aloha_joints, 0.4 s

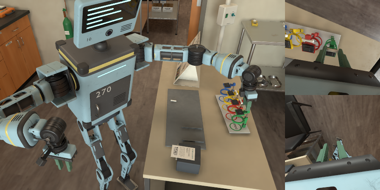R joints 111 84 -92 125 94 -96 -85, 334 -403 205, 0 -2 -100, -80 -59 1, 29. L joints 105 43 -96 40 89 -83 -135, 608 524 175, 9 10 -99, 74 -68 0, 37. Torso joints 499. Base. Camera 968 -537 992, -60 52 -60, 66 75 -1
[1.840, 0.753, -1.684, 0.705, 1.557, -1.457, -2.360, 0.33, 1.942, 1.461, -1.603, 2.181, 1.647, -1.678, -1.485, 0.26, 0.499, 0.000, 0.000, 0.000]

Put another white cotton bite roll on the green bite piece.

[1.828, 0.732, -1.681, 0.657, 1.551, -1.441, -2.377, 0.24, 1.941, 1.461, -1.603, 2.180, 1.647, -1.678, -1.485, 0.26, 0.499, 0.000, 0.000, 0.000]
